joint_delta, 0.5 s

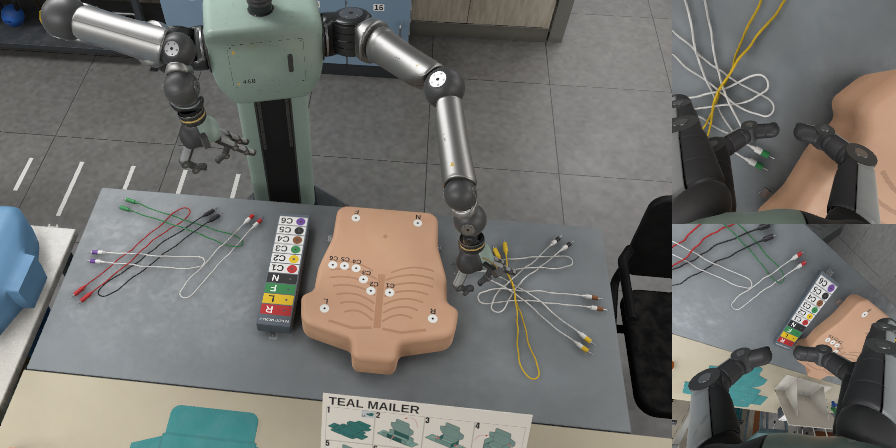R joints 150 38 -119 118 -70 42 59, 451 -160 365, 9 12 -99, -34 94 8, 22, tips 0 -22 129, 23 98 133, 0 17 130, -23 98 133. L joints 101 35 -126 53 -60 12 -136, 721 458 88, 24 15 -96, 38 -92 -5, 14, tips 0 19 128, 23 -100 132, 0 -13 129, -23 -100 132. Torso joints 680. Base. Camera 1551 5 1571, -59 7 -81, 14 99 -2

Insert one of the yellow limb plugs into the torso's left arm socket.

R499496501498501500502501t500501501i500506494m500501502r500506494 L498500499495502503497504t500500501i500497497m500496502r500497497 B502513493
